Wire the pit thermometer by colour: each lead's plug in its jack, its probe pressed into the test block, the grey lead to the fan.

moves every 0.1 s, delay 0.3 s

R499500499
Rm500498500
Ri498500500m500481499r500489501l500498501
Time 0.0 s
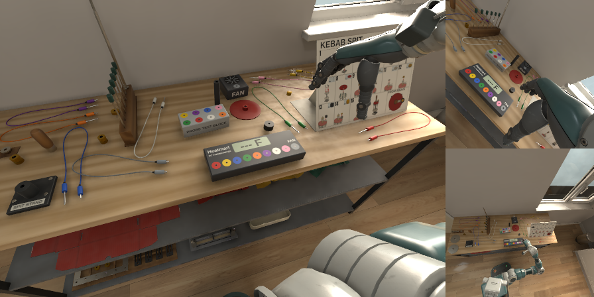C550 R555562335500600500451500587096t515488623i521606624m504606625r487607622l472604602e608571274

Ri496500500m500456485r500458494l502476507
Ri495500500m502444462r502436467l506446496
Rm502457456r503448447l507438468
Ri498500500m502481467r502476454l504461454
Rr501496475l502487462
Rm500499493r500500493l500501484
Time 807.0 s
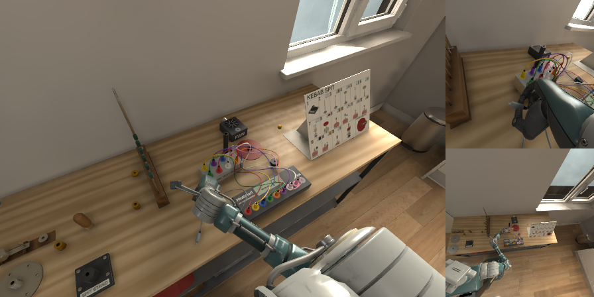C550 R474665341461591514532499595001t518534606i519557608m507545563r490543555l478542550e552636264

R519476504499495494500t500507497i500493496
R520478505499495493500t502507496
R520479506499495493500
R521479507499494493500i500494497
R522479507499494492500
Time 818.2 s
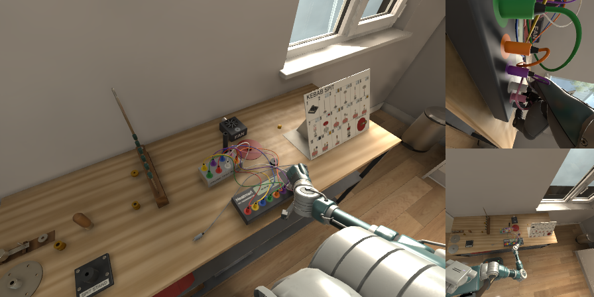C549 R577673358570559539451500587006t517532607i518562607m506544569r490541562l479540557e596605258

R495485499497499504500i500498500r500500501
R490480498497500507500m500500501
R483475498495499509500t500501500m501500497e513475512
R477472497493499511500e514470516
R469469497491498513500m500500498
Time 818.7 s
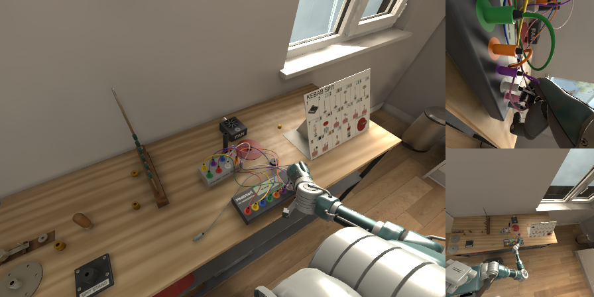C550 R575668358567564538450500587016t517525606i517569608m506543578r490541566l478539559e600599259

R463469494490498515500m500500499
R455471492489498517500
R452476489488498517500
R457484489490498515500e500486519
R465491490492499512500
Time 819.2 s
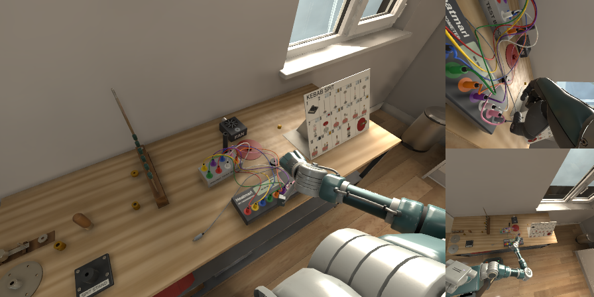C550 R561656356550581531448500585015t517526606i517568608m506543575r490541566l478539559e605588265

R470496490493499510500
R470496490493499509500
R470498489494499509500
R470499488494499509500
R470501487494499509500
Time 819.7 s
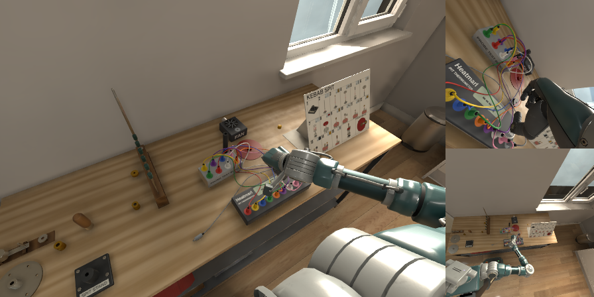C550 R541650351530594518445501584015t517526606i517568608m506543575r490541566l478539559e605582274

R470501487493499509500e495503510
R471504486493499509500e495505508
R472505485494499509500
R473507483494499509500
R473506482493499509500
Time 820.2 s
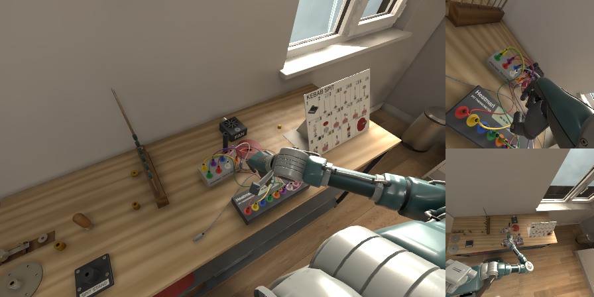C550 R526650345514599508443501582015t517526606i517568608m506543575r490541566l478539559e603584279

R474507482493498509500
R474509481493499509500
R475510481493499509500
R476510480494499509500
R478511481494499509500
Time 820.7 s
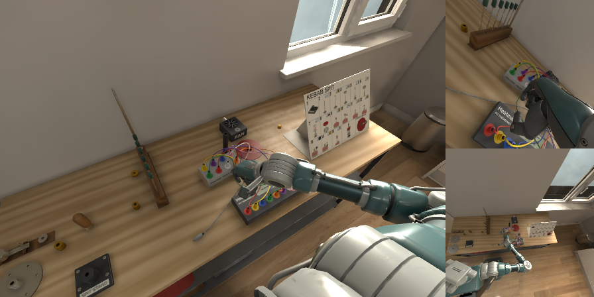C550 R512654337499600497441501581015t517526606i517568608m506543575r490541566l478539559e599591280

R479513479493499509500
R479513479493499508500
R478514478493499509500
R476519474492499510500
R475525470491498511500
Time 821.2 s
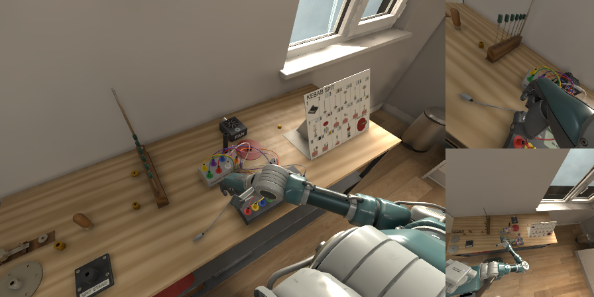C550 R500659327483598486440501580015t517526606i517568608m506543575r490541566l478539559e595600277

R476527469491498511500
R480525472492499510500
R486521478494500508500
R490518483495499506500
R493513489
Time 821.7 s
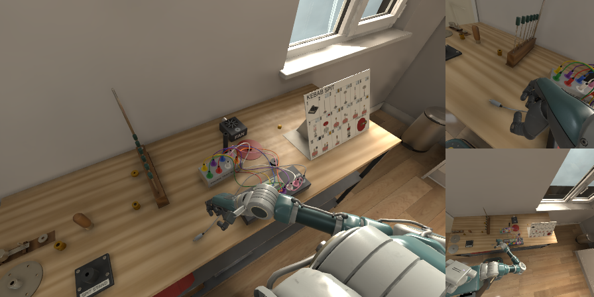C550 R487670314467590472437502578015t517526606i517568608m506543575r490541566l478539559e591609272

R496509494499500502500
R498505497
R499502498500500500500
hold
hold
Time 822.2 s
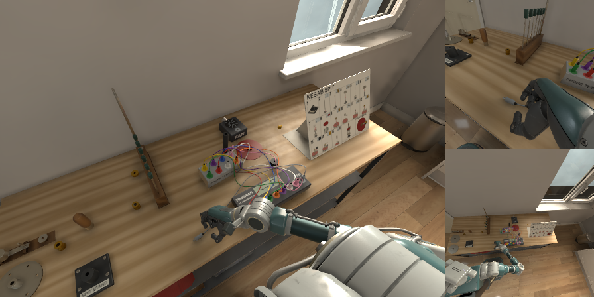C550 R483677308460585466437501577015t517526606i517568608m506543575r490541566l478539559e588613269

R496500499500501500500
R492501499500503500500
R486503498500506500500
R482506497501508500500
R481508496501508500500
R484509497501506500500
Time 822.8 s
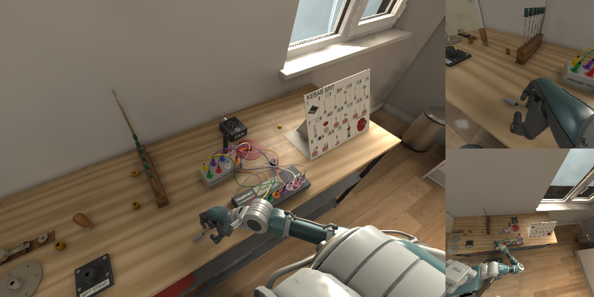C550 R481677307460585467438501578015t517526606i517568608m506543575r490541566l478539559e586615267

R491508499
R496506500501502500500
hold
hold
hold
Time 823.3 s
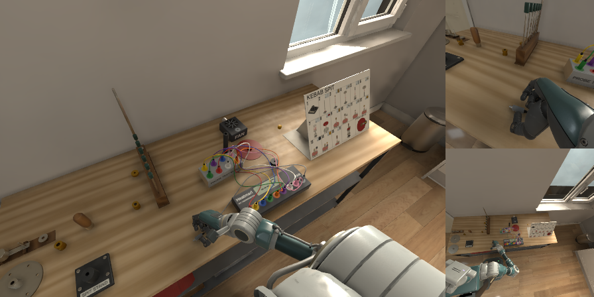C549 R474681307456585472447501585015t517526606i517568608m506543575r490541566l478539559e578624258

R499500499
R499501499
R500503499
R500504499
R500505499
R499506499
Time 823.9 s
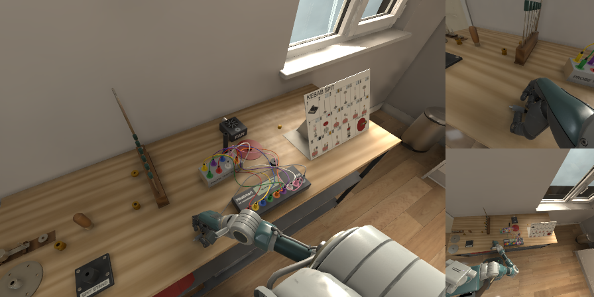C550 R473682307456586473447500585015t517526606i517568608m506543575r490541566l478539559e577625257

R499506499
R499506499
R500506499
R500506499
R500499499
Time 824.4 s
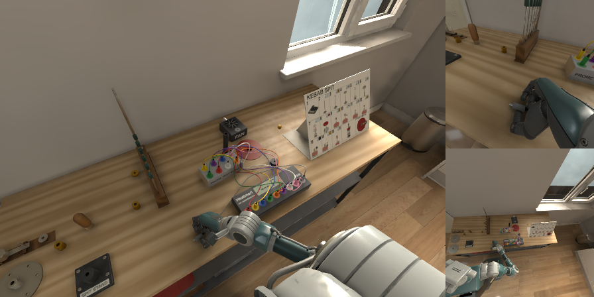C549 R473685307456586473447500585015t517526606i517568608m506543575r490541566l478539559e576625257

hold
hold
hold
hold
hold
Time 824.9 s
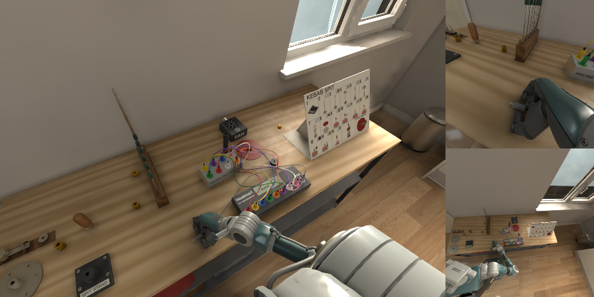C550 R473685307456586473447500585015t517526606i517568608m506543574r490541566l478539559e576625257

R500500499
R500501499
hold
hold
Rt500505500i500495500
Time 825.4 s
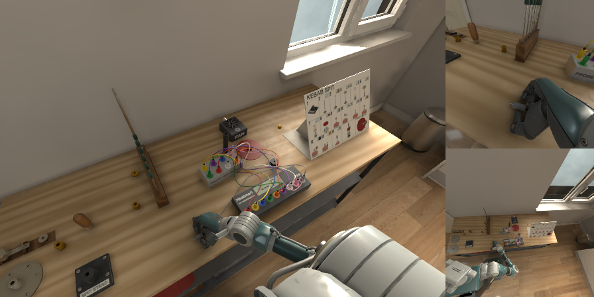C549 R473685307456586473447500585015t517526606i517568608m506543574r490541566l478539559e576625257

hold
hold
Ri501495500
Ri501495500
Rt500501500
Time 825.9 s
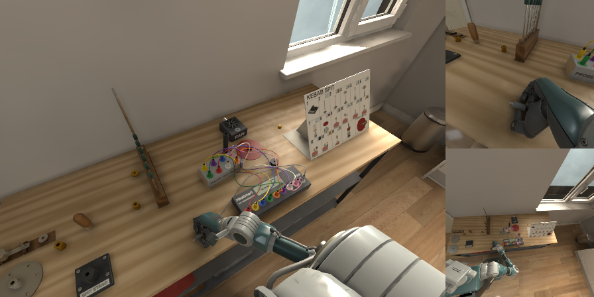C549 R473685307456586473447500585008t518530606i518564608m506543574r490541566l478539559e576625257

Rt500503500i500495500
Rt500503500i500495500
Rt500504500
Rt500502499i500497499
Rt501509496i502492496m500500497r500500498l501501498
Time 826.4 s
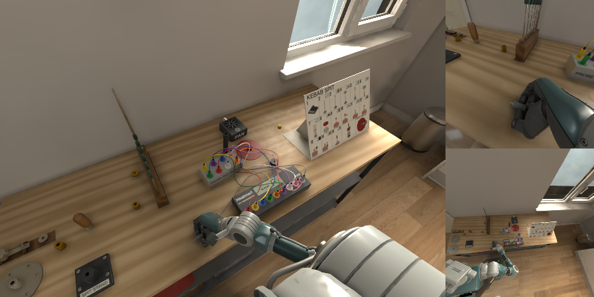C549 R474686307456586473447500585003t518532606i518558608m506543574r490541566l478539559e576625257

Rt501514492i503487492r500500497
Rt501512494i502489494m500500497l501501497
R499500499t500507497i501493497m500500497r500500497
Rm500500497r500500497l500500498
Rm500500497l500500498
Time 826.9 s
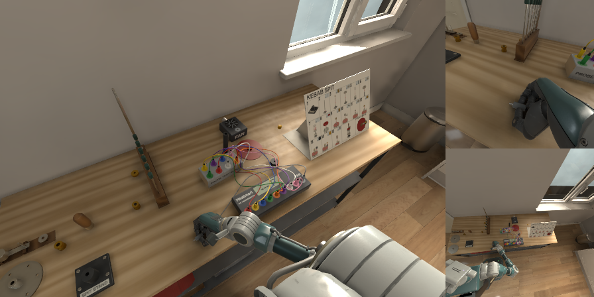C549 R474686307456586473447500585000t518534606i519556607m506543572r490541564l479540558e576625257

Rt501509496i502491496m500500497r500500497l500500498
R499500499t501508496i502493496m500500497l500501498
R499496499m500500497r500501497l500501498
R499491500500499499500m500500497l500501498
R500483503501497498500r500501498l500501498
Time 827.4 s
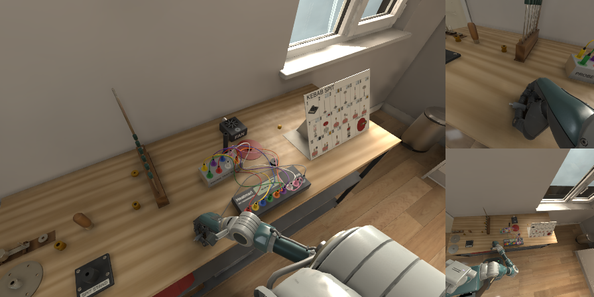C549 R473686307456586473447500585001t517534606i519556608m507543567r490541560l479540554e576625257

R502477506502495497500
R503469509504493495500m500501499r499501498
R503462512505492494500
R504453516507489492500t501509496i500492496m500501499r499501499l500500499
R505449518507487491500t501510495i500490495m500501499
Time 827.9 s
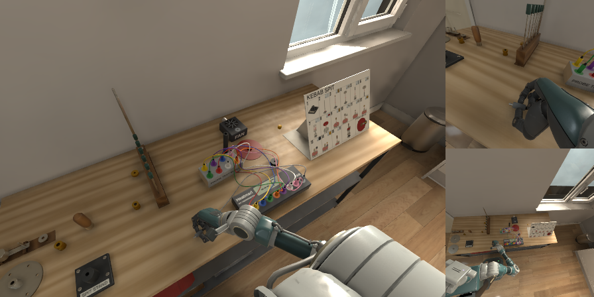C549 R474678309460587472443500582001t517534606i520556608m507543564r490542557l478542552e578623260

R505453516507488492500t501512494i501489494
R504461513506490494500t502513493i503488493r500501500
R504467511506491494500t501509496i502491496
R504468512506491494500t501508496i502493496
R504468512507491495500
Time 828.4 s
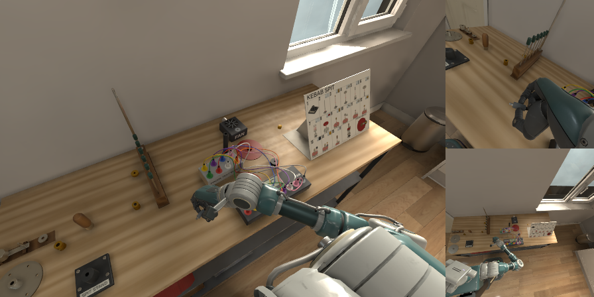C550 R478656316477595477429500571001t517534606i519556608m507545563r490542556l478542551e582615277

R504468512507490495500
R504468512507490495500
R504466513507490495500
R505458515509488495500
R506451518511486494500
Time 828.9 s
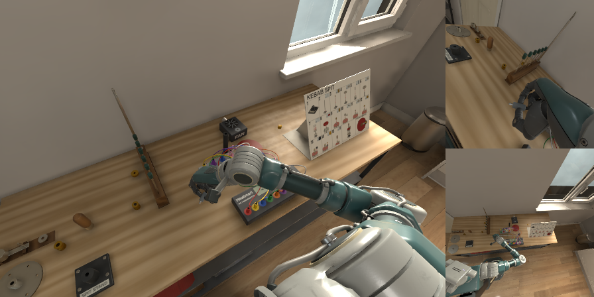C550 R481641323490598485419500558001t517534606i520556608m507545563r490543556l478542551e583607290

R507451518512486494500
R506457516511488495500
R504465512508490497500
R503472510507492498500
R502480507505494498500
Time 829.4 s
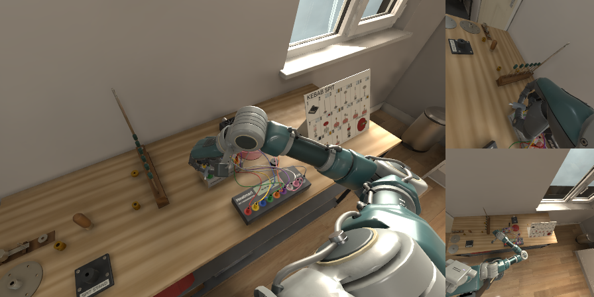C550 R484619332501600502408500539001t517534606i520556608m507545563r490543556l478542551e583596302

R501487504503496499500
R500494501
R500498499
hold
hold
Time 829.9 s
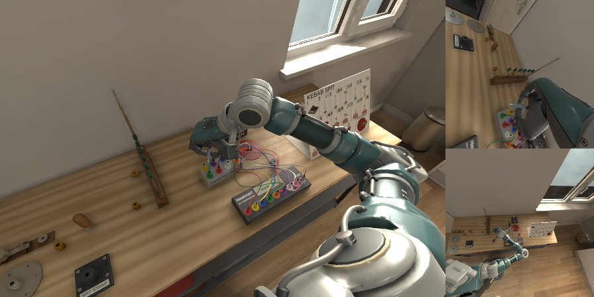C550 R486608337504599511404500528001t517534606i520556608m507545563r490543556l478542551e581590307

R499499498501500500500
hold
hold
R500500499
hold
B500497500
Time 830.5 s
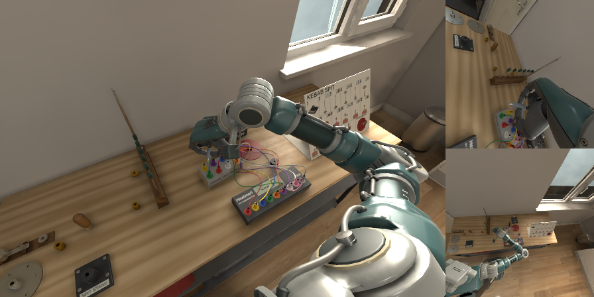C550 R486608337503599512404500528001t517534606i520556608m507545563r490543556l478542551e582589307

B500492500
B500485500
B500478500
B500471500
B500465500
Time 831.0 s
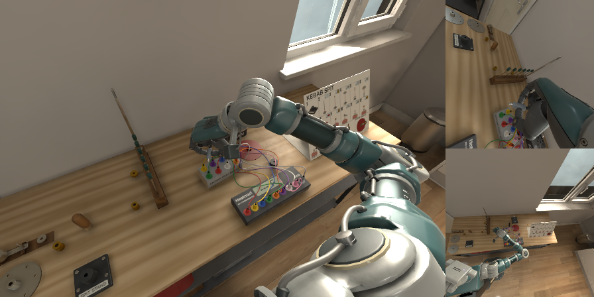C550 R486608337504599512404500528001t517534606i520556608m507545563r490543556l478542551e582589307

B500460500
B501456500
B501453500
B501450500
B500448500
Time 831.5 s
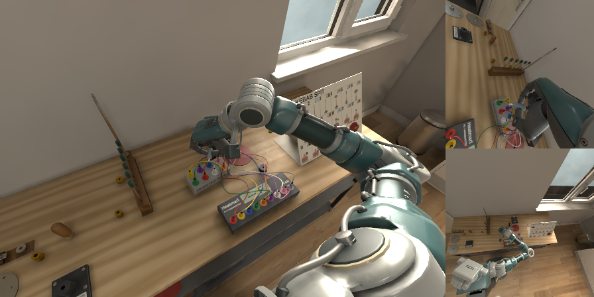C550 R486608337503599512404500528001t517534606i520556608m507545563r490543556l478542551e582589307

B500446500
B500446500
B500446500
B501447500
B501449500
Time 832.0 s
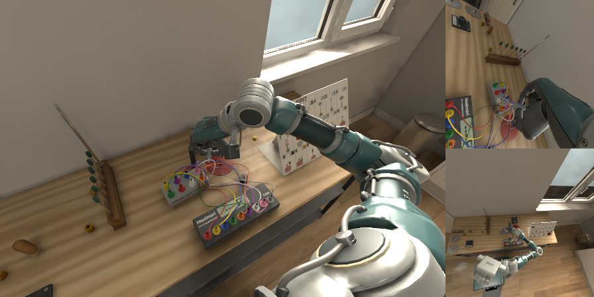C550 R486608337503599512404500528001t517534606i520556608m507545563r490543556l478542551e582589307

B501452500
B500457500
B500461500
B500466500
B500471500
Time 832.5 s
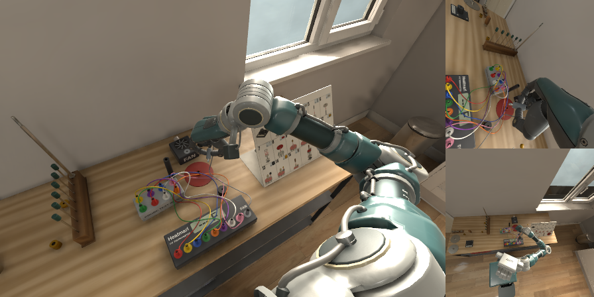C550 R486608337503599512404500528001t517534606i520556608m507545563r490543556l478542551e581589307

B500478500
B500485500
B500492500
hold
hold
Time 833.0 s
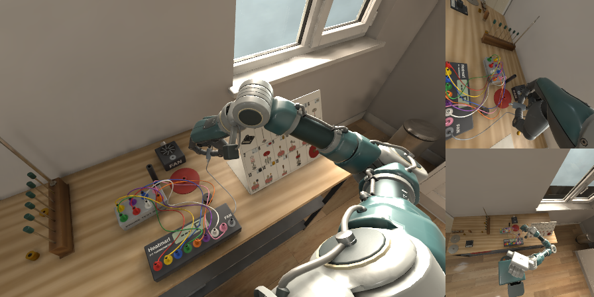C550 R486608337503599512404500528001t517534606i520556608m507545563r490543556l478542551e580590306

hold
hold
hold
hold
R499497502502499500500
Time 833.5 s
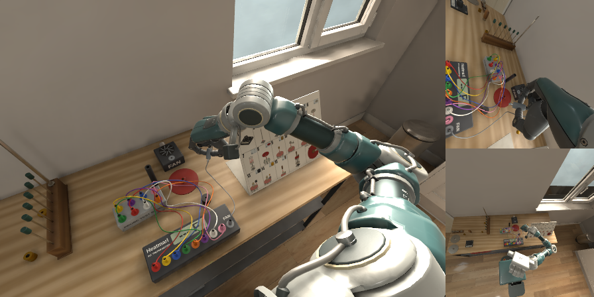C550 R486608337503599512404500528001t517534606i520556608m507545563r490543556l478542551e582590307

R498494506504497499500
R492491512506493498500
R485489516509490498500
R477490522512486498500
R473492527515484498500i500492495
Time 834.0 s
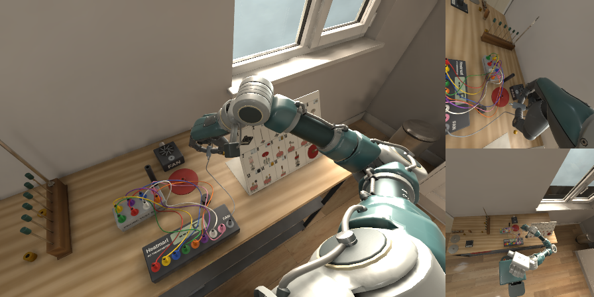C550 R486607339504599516403500526001t517534606i520556608m507545563r490543556l478542551e581589307

R469498532517481499500t502510495i501490494
R467504536519480501500t502512494i501489493
R467514539520479502500t502513493i502488493
R470522538519480503500t502515492i501486492
R476525531515484503500t502516491i500485491
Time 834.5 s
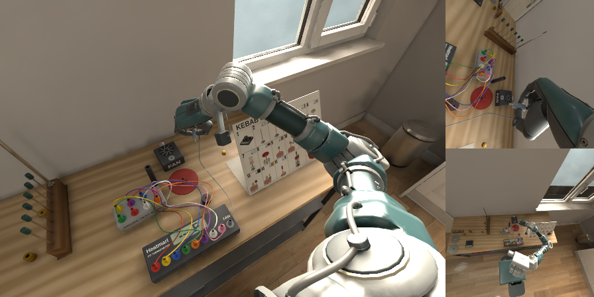C550 R472604356498591542400500495001t518534606i521556608m507545563r490543556l478542551e567593316

R482525523511489503500
R484523517508491503500i503486491
R485523516507492503500
R485524515507492503500t502512494i501489494
R485526514507492503500t501508497i501493497r500500499
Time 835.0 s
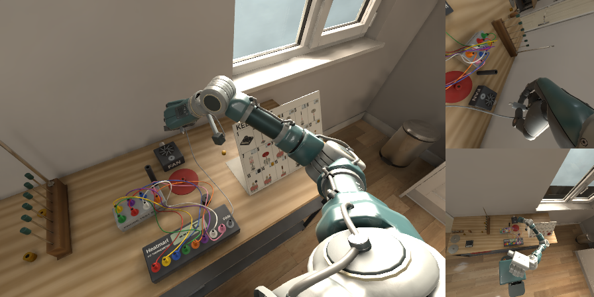C550 R461614371483579559404500472001t517534606i520555608m507545563r490543556l478542551e561598316

R484526512506493503500i500493496
R484525512506493503500t502508496
R484525510506494503500t503508496
R485526509505494503500
R485526508505495502500
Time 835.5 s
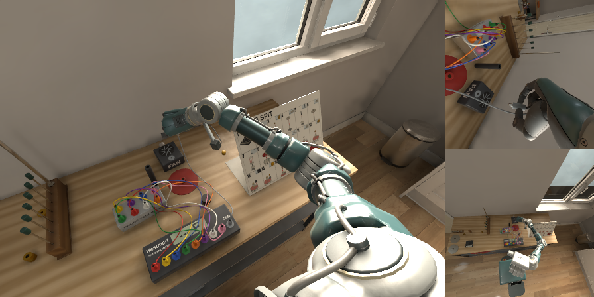C550 R452626379471571564409500459001t516534607i519556608m507545563r490543555l478542550e555603315

R484527509505495502500
R481534508505494503500
R480542508505494503500
R481542507504495502500
R485536505504496502500t501510495i502492495
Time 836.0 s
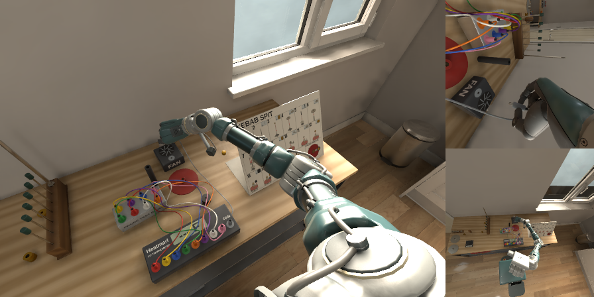C550 R444640385462564566413500450002t518534607i519556608m507545563r490543555l478542550e546608314

R491526503503497501500t501512494i502490494
R496520500502498501500t501510495i501491495
R498511499t501508496i499493496
R499507498
hold
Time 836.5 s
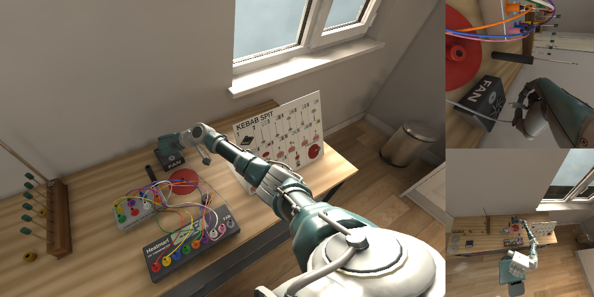C550 R437658389454559567417500444001t517534607i521556608m507545563r490543555l478542550e531614311

R500500499
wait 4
R500499498
hold
hold
R500499498
hold
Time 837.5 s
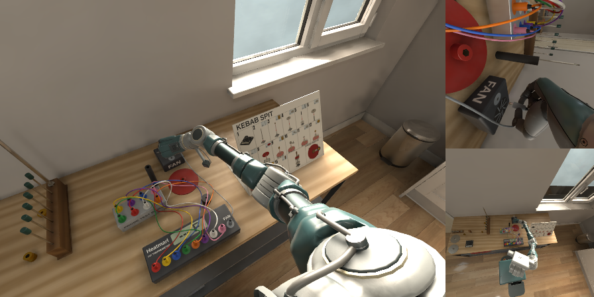C550 R436660389454558567417500444002t518534607i519556608m507545563r490543555l478542550e529615311

hold
R500500498
R501501498
R501503497
R502504497
R502504496
R502504497
R502504497
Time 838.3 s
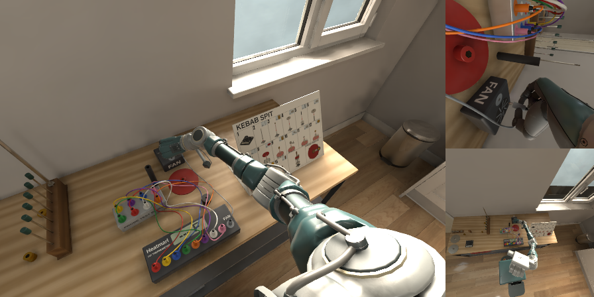C550 R437661388454558567417500444002t518534607i519556608m507545563r490543555l478542550e530615310

R501505497
R501504497500500499500t500508496
R501503497
R501502498
R501503498
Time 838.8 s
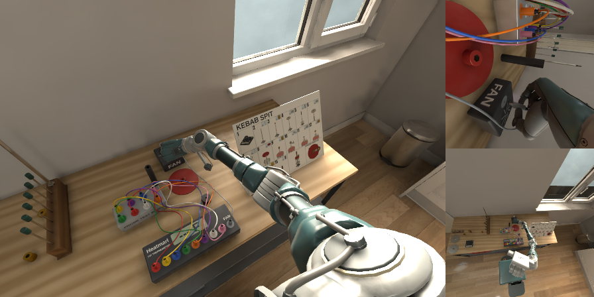C550 R438664387454558567417500444002t518534607i519556608m507545563r490543555l478542550e530616309

R501503498
hold
R500501498
R500501498
R500501498
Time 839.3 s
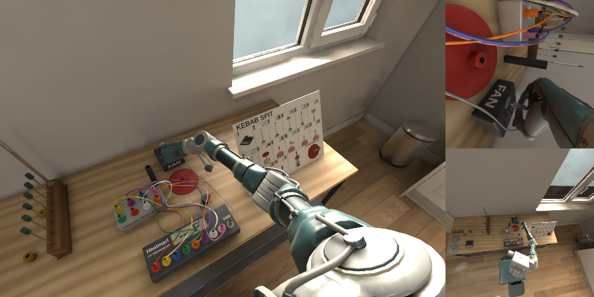C550 R438666387455559567417500444001t517534607i519556608m507545563r490543555l478542550e530617309

R500501498
R500501498
R501501498
R501501498
R500499499
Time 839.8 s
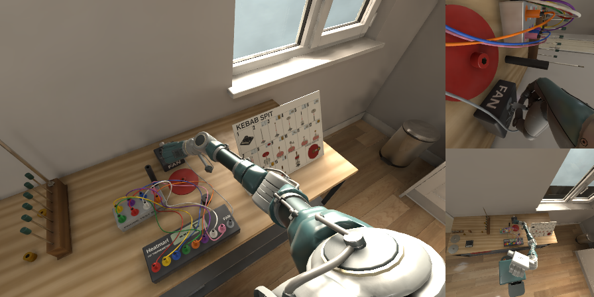C550 R438667387455559567417500444001t517534606i519556608m507545563r490543555l478542550e529617309

Rt501509496i502492496
hold
hold
R500499498
hold
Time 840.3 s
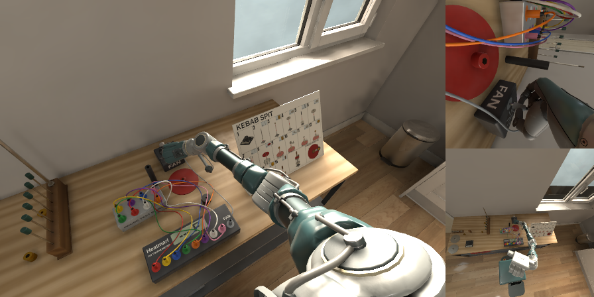C550 R438667387455559567417500444001t517534606i519556608m507545563r490543555l478542550e529617309

Rt501508496
Ri500493496
R501500498
hold
R502500497i501492496
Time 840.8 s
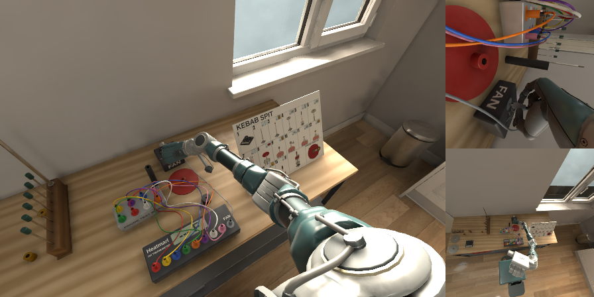C550 R438667387455559567417500444001t516534607i520556608m507545563r490543555l478542550e530617309

R503500497500500501500
R504501497
Rt501510495i502490495
R502502498t502512494i503488493
R501502499t503513493i503487492
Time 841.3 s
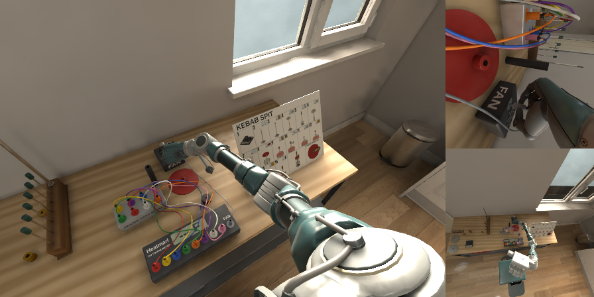C550 R439667386454559567417499444001t516534606i518556608m507545563r490543555l478542550e530617308

Rt503515492i503486491
Rt504516491i504484490
hold
Rt504519488i504481487r500500501
R501501498501500499500t505525483i506476482
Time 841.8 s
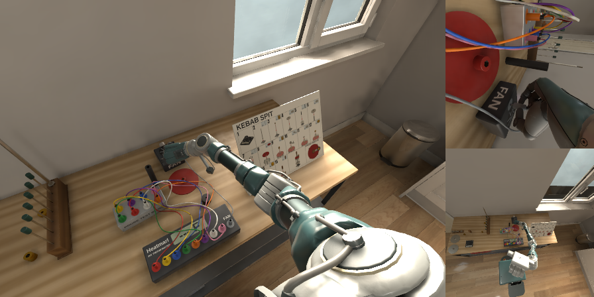C550 R440667386454558567417499444001t516535606i518556608m507545563r490543555l478542550e531618308

Rt505526482i506476481
R502502498i506475480
R502504498t505526481
R502505499
R503507499
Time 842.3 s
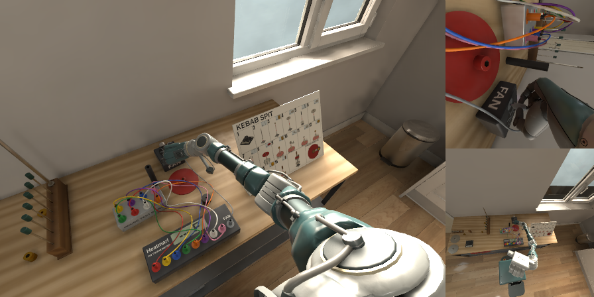C550 R440667386454558567417500444001t516535606i518557609m507545563r490543556l478542551e531618308

R503508499
R503509498
R503510498
R503511498
R503511498
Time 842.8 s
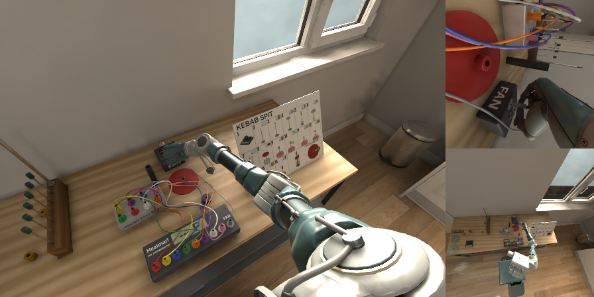C549 R440667387454558568417500444000t515536606i518557609m507545563r490543556l478542551e530618308

R503511498
R503512498
R503513498
R504515498
R504515498
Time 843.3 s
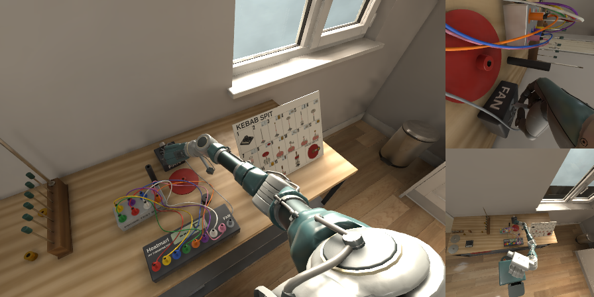C549 R439668387454557568417500444000t513537605i518557609m507545563r490543556l478542551e530618309

R504510498
R504509497
hold
hold
R504506497
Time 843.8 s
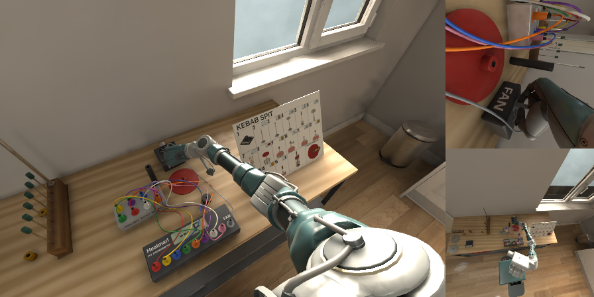C549 R439670387454558567417499444000t513537605i518558609m507545563r490543556l478542551e528618308

R503504497
R503501497
R503499497
R503498497t508525482i507473478r500500499
hold
hold
